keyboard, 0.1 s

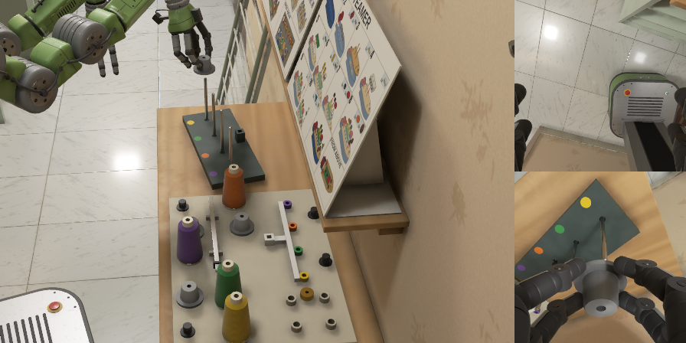R -143 933 1679, 28 95 -12, 40 0 92, 23, tips 18 -20 146, 18 20 147, -18 23 147, -18 -22 147. L -424 1017 1823, 0 100 0, 38 0 -92, 126, tips 18 74 147, 18 -74 147, -18 -74 147, -18 74 147. Base. Camera 1144, 1 61 79, 100 -1 0

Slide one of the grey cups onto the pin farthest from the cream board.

R> d1 f3 w1 x1 ring 0 1 -1
